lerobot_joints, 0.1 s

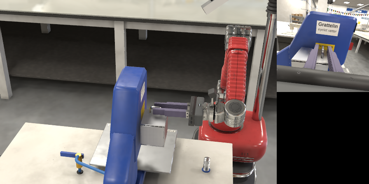R joints 1 20 93 -89 89 114, 579 -281 310, 0 -100 -3, -100 0 -2, 28. Camera 1869 -112 1135, -85 -16 -50, -18 98 0
{"j1.pos": 0.9, "j2.pos": 20.0, "j3.pos": 92.9, "j4.pos": -88.6, "j5.pos": 88.6, "j6.pos": 114.1, "grip.pos": 22}

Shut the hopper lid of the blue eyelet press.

{"j1.pos": -0.2, "j2.pos": 18.0, "j3.pos": 86.7, "j4.pos": -77.9, "j5.pos": 87.2, "j6.pos": 105.6, "grip.pos": 26}
